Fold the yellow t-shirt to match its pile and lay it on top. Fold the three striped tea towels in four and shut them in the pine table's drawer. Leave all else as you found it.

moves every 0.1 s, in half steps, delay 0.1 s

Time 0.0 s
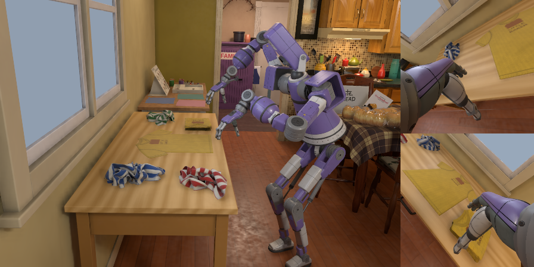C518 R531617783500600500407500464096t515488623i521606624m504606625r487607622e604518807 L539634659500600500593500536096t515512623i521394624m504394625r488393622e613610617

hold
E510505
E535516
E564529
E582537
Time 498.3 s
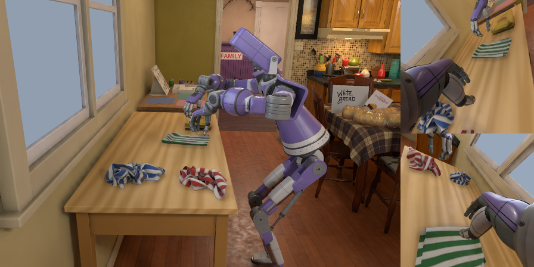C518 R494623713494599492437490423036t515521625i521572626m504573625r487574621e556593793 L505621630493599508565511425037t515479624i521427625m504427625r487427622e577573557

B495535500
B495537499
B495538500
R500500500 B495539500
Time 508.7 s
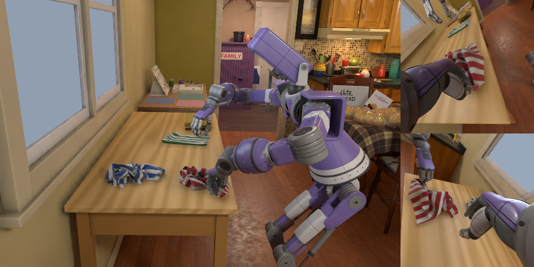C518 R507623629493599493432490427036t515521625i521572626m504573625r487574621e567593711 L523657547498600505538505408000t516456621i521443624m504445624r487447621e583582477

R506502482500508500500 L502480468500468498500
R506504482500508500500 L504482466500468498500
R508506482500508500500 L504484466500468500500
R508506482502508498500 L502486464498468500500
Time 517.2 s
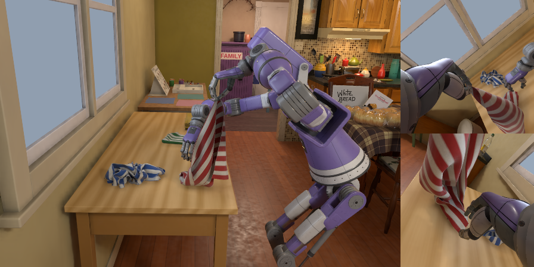C518 R493647606498600494466494406039t515520624i521574626m504574625r487575621e548605688 L519566562474597504595526485000t516455621i521443624m504446624r487447621e572552487

R474562490502474500500e482516460
R480546492502480502500
R492526496
hold
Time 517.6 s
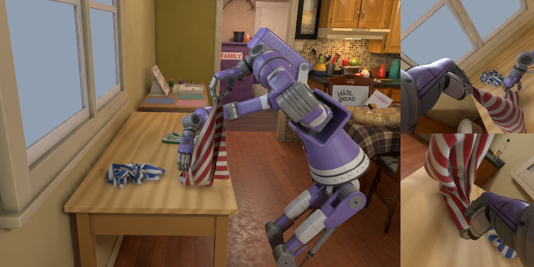C518 R489657604499600495480495402039t515520624i521574626m504574625r487575621e545608681 L519566562475597504595526485000t516455621i521443624m504446624r487447621e572552487

R500500502500500500500
hold
hold
hold
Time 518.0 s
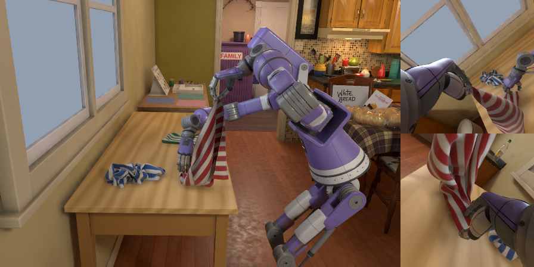C518 R489658605499600495481495402039t515520624i521574626m504574625r487575621e545608681 L519566562474597504595526484000t516455621i521443624m504446624r487447621e572552487

hold
R500504500
R498514500
R498524498
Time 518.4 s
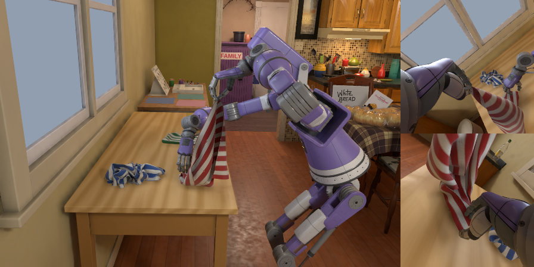C518 R489659605499600495480495402039t515520624i521574626m504574625r487575621e546609681 L519566562474597504595526484000t516455621i521443624m504446624r487447621e572552487

R500528498
R500524498
R500518500m500501500
R502510500
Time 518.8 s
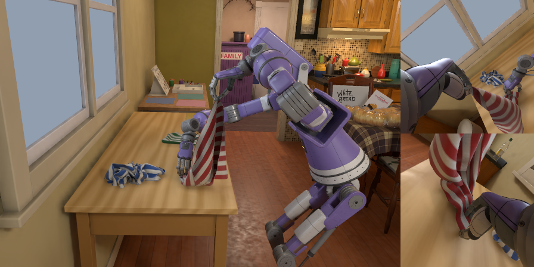C518 R489662604499600494480494402039t515520624i521574626m504573625r487575621e546611680 L520566562474597504595526484000t516455621i521443624m504446624r487447621e572552487

R502508500
Rt500501500i500499500r500496500
Rt500507499i500496499m500499500r500494500
R500506502t501513498i500493499m500497500r500494500
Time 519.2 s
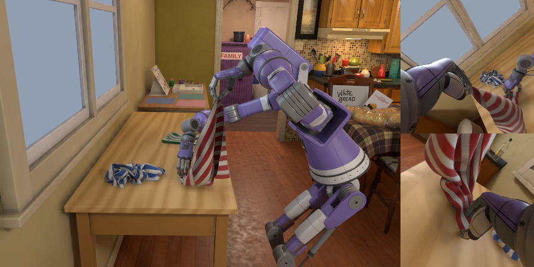C518 R489662604499600494480494402039t515520624i521574625m504574625r487573621e546611680 L519566562474597504595526484000t516455621i521443624m504446624r487447621e572552487

Rt501518496i500490498m500495499
Ri500490498m500495499r500497500
R502506500t501510497i500492498m500495499r500497500
Rt500503500i500496500m500496500r500496500
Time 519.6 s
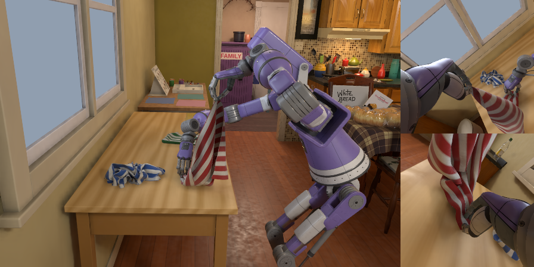C518 R489663604499600494480494402013t516538621i521563623m504568624r487567621e546611680 L519566562475597504595526485000t516455621i521443624m504446624r487447621e572552487

R502506500t500498502i500499501m500498501
Rt499495502i500501501r500497500
Rt499495502i500501501m500499501r500497500
R500508502
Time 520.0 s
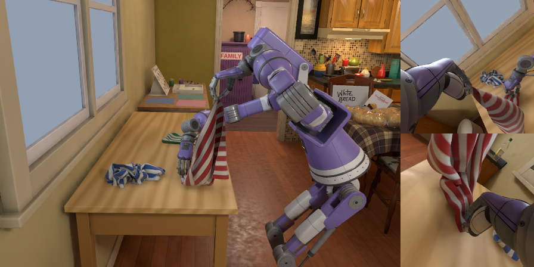C518 R489662604498600494480494402012t516537622i521562624m504566624r487563621e546611680 L519566562474597504595526485000t516455621i521443624m504446624r487447621e572552487

Rt499494502i500502501m500500501r500501500
Rt499494502i500504501m500501501
R502508502t500500501i500500501m500499500r500499500
Rt500506498i500497499m500498499
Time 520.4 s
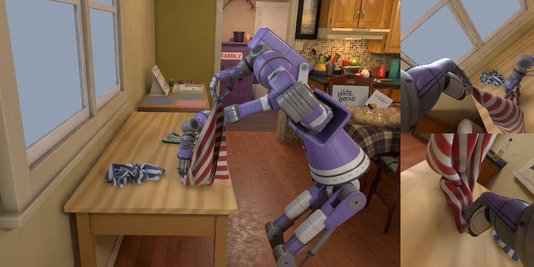C518 R489662604499600494480494402013t516535623i521562624m504565625r487564621e546611680 L520566562474597504595526484000t516455621i521443624m504446624r487447621e572552487

Rt500507498i500496499m500497499r500497500
Rt501510497i500494498m500496499r500498500
R500506502
Ri500496499r500499500
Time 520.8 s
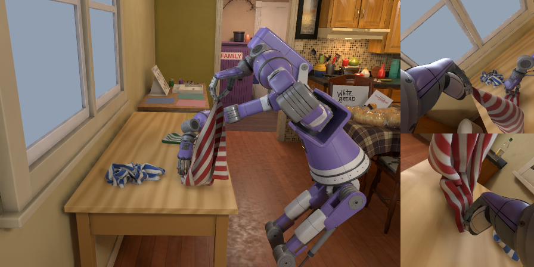C518 R489663604499600494480494402001t516544620i521558623m504562624r487560621e546611680 L519566562474597504595526485000t516455621i521443624m504446624r487447621e572552487

Rt500503499i500497499m500498500r500498500
R502506502t500503499i500496499
R500500500500500500500t498489504i500503502m500500502r500501500
Rt499491504i500505502m500503502r500500501
Rt500500501i500501501m500501501r500499500
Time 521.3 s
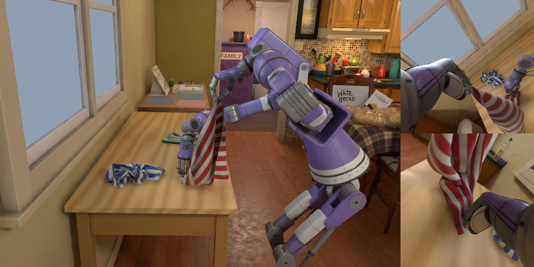C518 R489662604498600494480494402004t515540622i521558624m504560624r487560622e546611680 L519566562474597504595526484000t516455621i521443624m504446624r487447621e572552487

Rt501511496i500496498m500498499r500498500
Rt501512496i500494498m500497499r500498500
Rt501508497
Rt501503499i500497499r500499500
